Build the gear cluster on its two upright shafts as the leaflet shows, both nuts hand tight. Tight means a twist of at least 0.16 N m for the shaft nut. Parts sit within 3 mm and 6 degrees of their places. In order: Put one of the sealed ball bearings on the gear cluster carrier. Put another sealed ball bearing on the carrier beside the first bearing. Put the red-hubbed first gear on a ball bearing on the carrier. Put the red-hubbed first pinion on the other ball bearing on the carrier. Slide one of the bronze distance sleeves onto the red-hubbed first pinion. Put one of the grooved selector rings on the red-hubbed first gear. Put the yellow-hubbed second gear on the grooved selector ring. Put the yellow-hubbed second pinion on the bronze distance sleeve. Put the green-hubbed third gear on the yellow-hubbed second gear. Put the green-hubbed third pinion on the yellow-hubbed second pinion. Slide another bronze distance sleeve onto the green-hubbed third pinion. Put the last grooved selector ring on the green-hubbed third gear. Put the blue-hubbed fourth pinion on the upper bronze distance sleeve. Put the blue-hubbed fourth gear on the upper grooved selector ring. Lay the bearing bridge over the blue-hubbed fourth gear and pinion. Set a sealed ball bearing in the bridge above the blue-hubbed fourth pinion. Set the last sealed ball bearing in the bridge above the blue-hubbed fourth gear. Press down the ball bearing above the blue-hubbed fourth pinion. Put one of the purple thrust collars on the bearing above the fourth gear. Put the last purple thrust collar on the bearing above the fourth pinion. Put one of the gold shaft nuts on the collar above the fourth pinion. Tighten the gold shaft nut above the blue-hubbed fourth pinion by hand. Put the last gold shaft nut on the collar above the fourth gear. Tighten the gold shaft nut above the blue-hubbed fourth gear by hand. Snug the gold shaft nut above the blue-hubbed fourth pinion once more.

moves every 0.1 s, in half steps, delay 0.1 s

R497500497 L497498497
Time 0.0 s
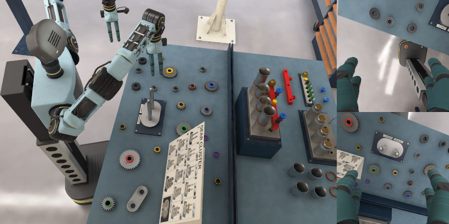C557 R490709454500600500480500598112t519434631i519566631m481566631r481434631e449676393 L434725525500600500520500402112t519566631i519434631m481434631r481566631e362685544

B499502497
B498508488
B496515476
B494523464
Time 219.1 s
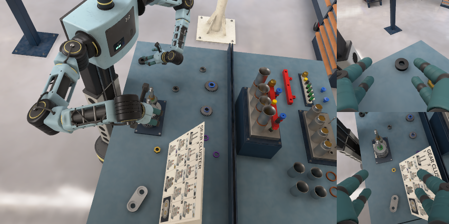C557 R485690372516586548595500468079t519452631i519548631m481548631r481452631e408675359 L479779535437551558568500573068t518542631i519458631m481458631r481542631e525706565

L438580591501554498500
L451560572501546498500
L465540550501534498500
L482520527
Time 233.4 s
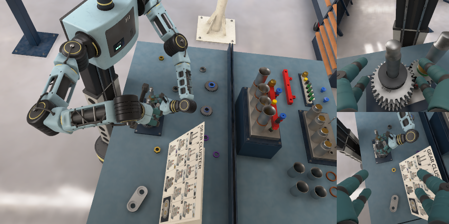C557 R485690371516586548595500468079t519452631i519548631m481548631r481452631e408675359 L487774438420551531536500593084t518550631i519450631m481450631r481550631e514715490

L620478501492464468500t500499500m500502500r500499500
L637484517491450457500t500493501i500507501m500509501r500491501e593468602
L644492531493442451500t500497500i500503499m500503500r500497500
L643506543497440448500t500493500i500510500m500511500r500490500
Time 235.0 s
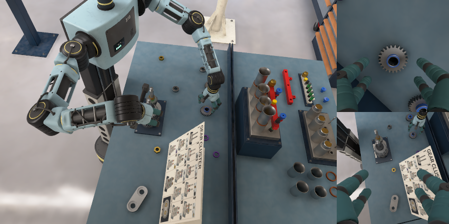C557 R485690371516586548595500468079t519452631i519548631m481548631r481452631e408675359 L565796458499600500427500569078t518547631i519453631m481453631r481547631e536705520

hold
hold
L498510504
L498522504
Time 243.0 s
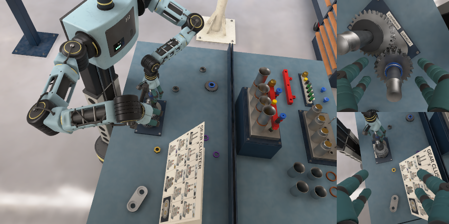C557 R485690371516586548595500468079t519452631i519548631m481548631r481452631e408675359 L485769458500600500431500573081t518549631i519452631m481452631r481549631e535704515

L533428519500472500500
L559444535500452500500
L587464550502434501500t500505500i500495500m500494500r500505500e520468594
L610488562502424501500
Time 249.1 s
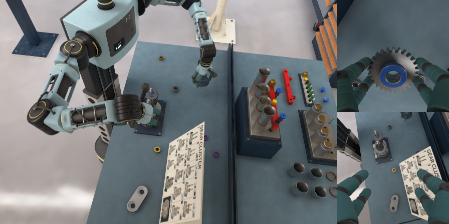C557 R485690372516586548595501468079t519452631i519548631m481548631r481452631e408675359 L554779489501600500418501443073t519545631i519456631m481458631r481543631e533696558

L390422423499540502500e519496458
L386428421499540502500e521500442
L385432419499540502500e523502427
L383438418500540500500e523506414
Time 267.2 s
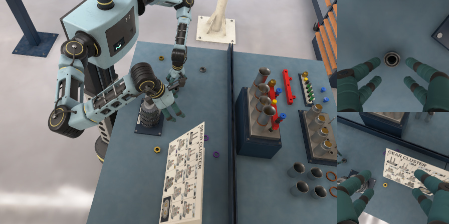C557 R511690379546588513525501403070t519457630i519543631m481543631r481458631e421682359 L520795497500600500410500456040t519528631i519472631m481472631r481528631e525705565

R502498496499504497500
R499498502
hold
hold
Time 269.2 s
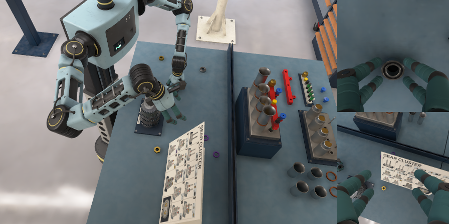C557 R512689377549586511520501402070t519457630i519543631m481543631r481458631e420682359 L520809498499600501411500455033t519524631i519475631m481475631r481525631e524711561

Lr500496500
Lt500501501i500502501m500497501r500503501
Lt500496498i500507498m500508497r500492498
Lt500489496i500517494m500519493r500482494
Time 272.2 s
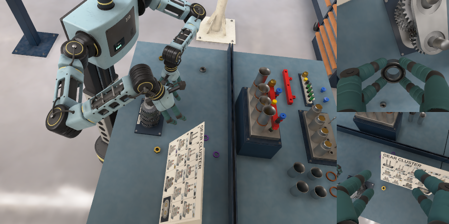C557 R512690377549586511520501402070t519457630i519543631m481543631r481458631e420681359 L506756458500600500413500549018t520517629i519483629m481483630r481519630e538701528

L394492503500554500500
L424500508499536502500
L459502508499520502500
hold
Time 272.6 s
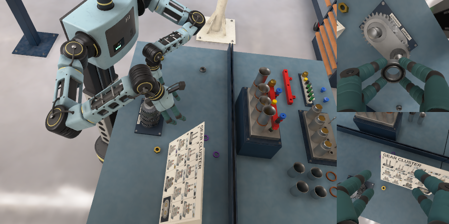C557 R511689377549586511520501402070t519457630i519543631m481543631r481458631e420681359 L487753457501600500436500577018t520517629i519483629m481483630r481519630e536702515

hold
hold
Lt498488496i501521491m501522490
hold
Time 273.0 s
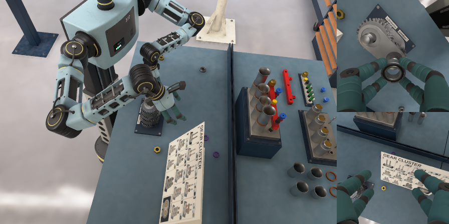C557 R512690377549586511520501402070t519457630i519543631m481543631r481458631e420681359 L485753457500600500439500579018t520517630i519483629m481483630r481519630e536703514

hold
L500500504
L499500506
hold
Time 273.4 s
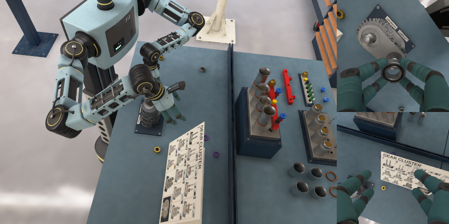C557 R511690377549586511520501402070t519457630i519543631m481543631r481458631e420681359 L485753457500600500439500579018t519517630i519483629m481483630r481519630e536703514

hold
hold
L499504502
L499512502
L499522502
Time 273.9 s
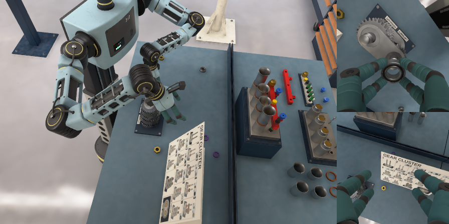C557 R512689377549586511520501402070t519457630i519543631m481543631r481458631e420681359 L485754458500600500439500579018t519517630i519483629m481483630r481519630e536703515

L498532504
L498538504
L498538504
L499534502
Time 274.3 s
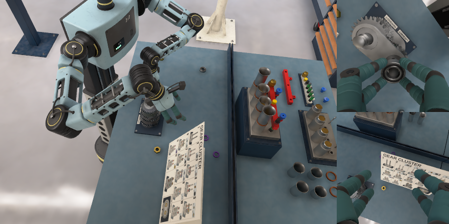C557 R512690377549586511520501402070t519457630i519543631m481543631r481458631e420681359 L485760458500600501439500579018t519517630i519483629m481483630r481519630e535705515

L498530504
L499524502
L498518499
L500506500
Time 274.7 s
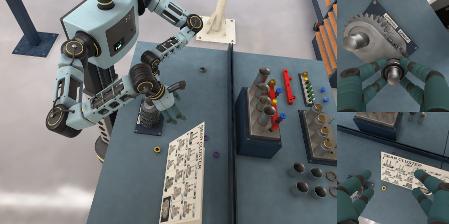C557 R512689377549586511520501402070t519457630i519543631m481543631r481458631e420681359 L485765458500600501439500579018t519518630i519484629m481483630r481519630e534707516

hold
L498500504
L497500503
L495500502
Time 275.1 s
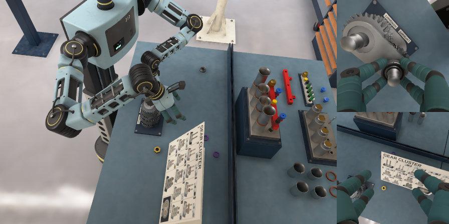C557 R511689377549586511520501402070t519457630i519543631m481543631r481458631e420681359 L485765458500600500439500579018t519518630i519484629m481483630r481519630e534707517

L494500499
L496500498
L497500497
L498502499
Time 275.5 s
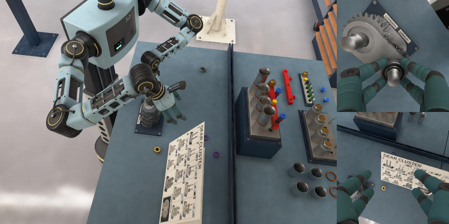C557 R512689377549586511520501402070t519457630i519543631m481543631r481458631e420681359 L485765458500600500439500579018t519518630i519484629m481483630r481519630e534708516

Lt499490497i501516494m501516494r501483494
L497502501t500497499i500505498m500506498r500494498
Lt500501500i500499500m500499500r500501500
Lt500503500i500497500m500497500r500503500
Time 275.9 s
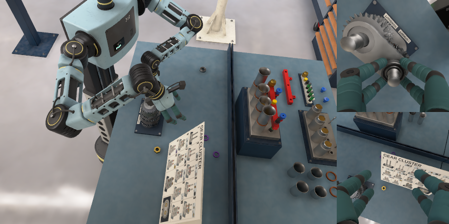C557 R512689377549586511520501402070t519457630i519543631m481543631r481458631e420681359 L485765458500600500439500579019t519518630i519483630m481482630r481520630e534707516

Lt500505500i500495500m500495500r500505500
Lt499510501i500490501m500490501r500509501
L497502501t499511501i500488501m500489501r500510501
Lt499510501i500488501m500489501r500510501
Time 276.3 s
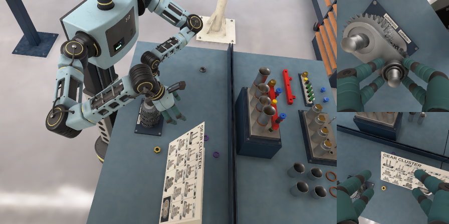C557 R512690377549586511520501402070t519457630i519543631m481543631r481458631e420681359 L485765458500600500439500579033t519526631i519477630m481476630r481526630e534708516

Lt500502500i500489501m500496500r500503500
Li500491501m500500501r500499500
Lt500498500i500492501m500502500r500497500
hold
L501500503t500499500i500494502m500501500
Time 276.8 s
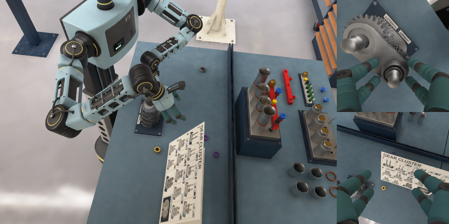C557 R511689377549586511520501402070t519457630i519543631m481543631r481458631e420681359 L485765458500600500439500579044t518530631i519469630m481470631r481530631e534708516

L501490503
L501476503i500497502
L498462504i500502500
L498454504i500505499e510478493
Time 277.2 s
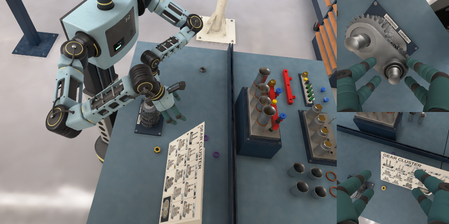C557 R512690377549586511520501402070t519457630i519543631m481543631r481458631e420681359 L485763458500600500439500579048t518529631i519465632m481471631r481529631e534707516

L498456504i500505499
L498464504
L499478502i500502500
hold
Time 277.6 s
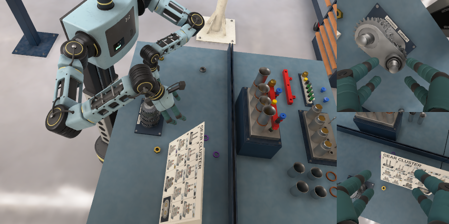C557 R511689377549586511520501402070t519457630i519543631m481543631r481458631e420681359 L485756458500600500439500579044t518529631i519470631m481471631r481529631e535704515

Li500501500
hold
hold
L505492504500496500500
L515482505500488500500
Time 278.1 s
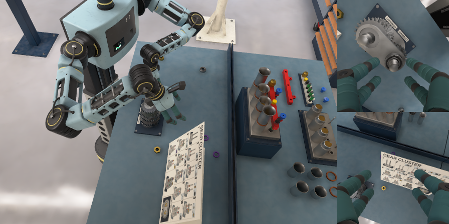C557 R512689377549586511520501402070t519457630i519543631m481543631r481458631e420681359 L485755458500600500439500579043t518529631i519470631m481471631r481529631e535703515

L544472504500470500500
L573470508500450500500i500501500m500501500r500499500
L604478517500432500500t500496499i500506499m500506499r500494499
L621490532500420500500t501500500i500501500m500501500r500499500
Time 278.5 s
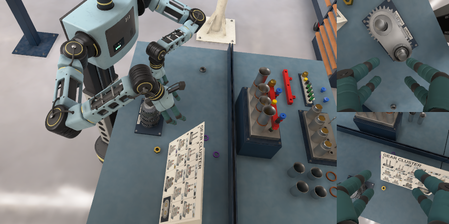C557 R511690377549586511520501402070t519457630i519543631m481543631r481458631e420681359 L494751458500600500424499564042t518529631i519471631m481471631r481529631e537702519

L629506549500416500500t500500501
L627522563501416498500
L624534575499418497500e488484611
L619544583499422497500e481482607
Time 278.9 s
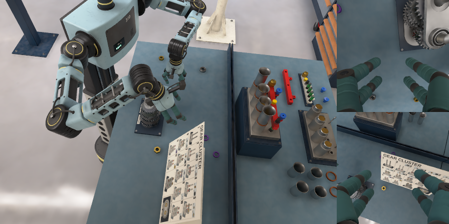C557 R512689377549586511520501402070t519457630i519543631m481543631r481458631e420681359 L517752466499600500402499519040t519529632i519472631m481473631r481527631e538699537

L613552591501424498500e474482602
L606558597501426498500
L599562603501428498500
L591564606501430498500
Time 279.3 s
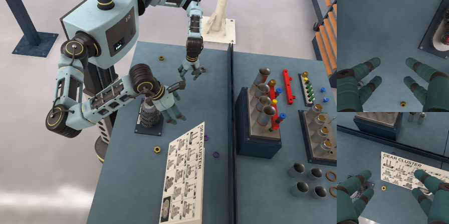C557 R512689377549586511520501402070t519457630i519543631m481543631r481458631e420681359 L537762482499600500404499472040t518528632i519472631m481472631r481528631e534696556

L584566612501432498500
L579568614501432498500t500500499
L571570617501432498500
L563570620501430498500
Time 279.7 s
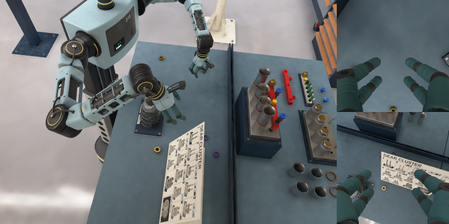C557 R512689377549586511520501402070t519457630i519543631m481543631r481458631e420681359 L552774501499600500424499435040t518528631i519472631m481472631r481528631e528694568

L554570625501428498500
L546570628501426498500
L535568629501426498500
L525562622501430498500
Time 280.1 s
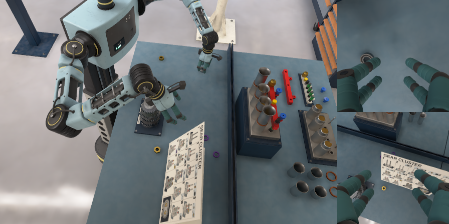C557 R512689377549586511520501402070t519457630i519543631m481543631r481458631e420681359 L563787523499600500460499408040t518528631i519472631m481472631r481528631e523693575

L514546598501444498500
L507530569501460498500
L502516536501478498500
hold
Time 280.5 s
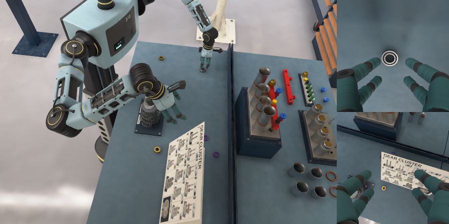C557 R512689377549586510520500402070t519457630i519543631m481543631r481458631e420681359 L566795539499600500492500400040t518528631i519472631m481472631r481528631e520692578

hold
hold
hold
hold
hold
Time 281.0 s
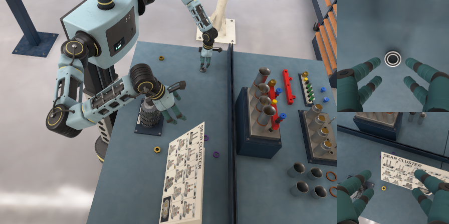C557 R512689377549586511520501402070t519457630i519543631m481543631r481458631e420681359 L566796540500600500494500400040t518528631i519472631m481472631r481528631e520692578

L496498498
L497498497
hold
hold
hold
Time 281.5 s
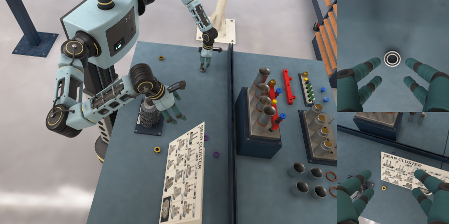C557 R512689377549586511520501402070t519457630i519543631m481543631r481458631e420681359 L566795540500600500494500400040t518528631i519472631m481472631r481528631e520692578

L497508501
L497520501e509508489
L499540502
L501556503
L499560502
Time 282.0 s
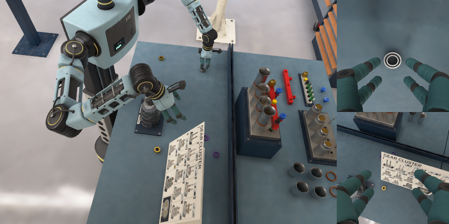C557 R512689377549586510520500402070t519457630i519543631m481543631r481458631e420681359 L566799540500600500494500400040t518528631i519472631m481472631r481528631e521693577

L497552501t500495500i500506500m500506500r500494500
L497536501t500489500i500511500m500511500r500489500
L497520501t500494500i500505500m500505500r500495500
L497508501t500496499i500508498m500508498r500492498
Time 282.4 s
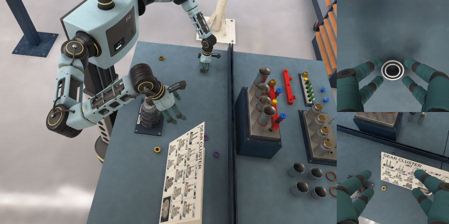C557 R512689377549586511520501402070t519457630i519543631m481543631r481458631e420681359 L566809540499600500494500400031t518523631i519476631m481477631r481523631e522699573

Lt500492497i500515494m500515494r500485494
Lt500486495i500523490m500524490r500476490
Lt500486494i500522490r500477490
Lt500492497i500513495m500513495r500485494
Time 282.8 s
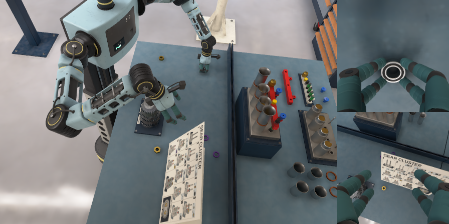C557 R512689377549586511520501402070t519457630i519543631m481543631r481458631e420681359 L566810540500600500494500400021t519519630i519482630m481482630r481519630e522700572

Lr500486495
Lm500513495
Li500514495
hold
L498496499
L499488497500502500500
L499474493500506500500
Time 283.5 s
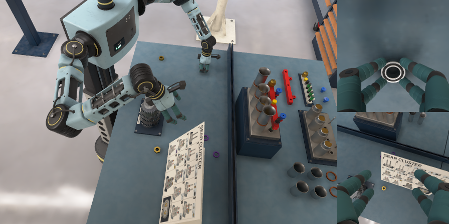C557 R512689377549586511520501402070t519457630i519543631m481543631r481458631e420681359 L566810540500600500494500400021t519519629i519482630m481482630r481518630e522700572

L499448473500518500500
L499426447500532500500
L495410417500550500500t499491497i500516494m500516494r500483493
L490404393500564500500t499489497i500519493m500518493r500480492
